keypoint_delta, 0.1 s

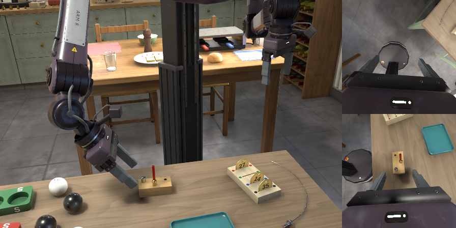R -113 468 662, 60 80 6, 10 0 -99, 74. L 314 354 989, 0 100 0, -73 0 -68, 110. Camera 1331, -2 43 90, 100 4 0

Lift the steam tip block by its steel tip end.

R500500499499499501499500501 L500500500500500500500500500
